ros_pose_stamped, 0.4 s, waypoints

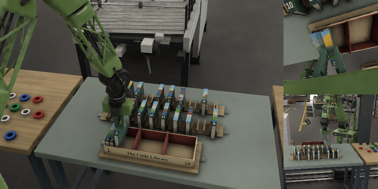R 640 -8 111, -2 -2 -100, 59 -81 0, 18. Base. Camera 199 -758 933, 48 64 -61, 77 -63 -6
pose: {position: {x: 0.6401, y: -0.0084, z: 0.1109}, orientation: {x: 0.951, y: 0.308, z: -0.014, w: 0.005}}
gripper: {position: 0.0184}
base: {forward: 0.0000, left: 0.0000, turn_left: 0.000}

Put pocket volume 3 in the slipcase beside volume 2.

pose: {position: {x: 0.6357, y: -0.0065, z: 0.0834}, orientation: {x: 0.952, y: 0.307, z: -0.001, w: -0.001}}
gripper: {position: 0.0095}
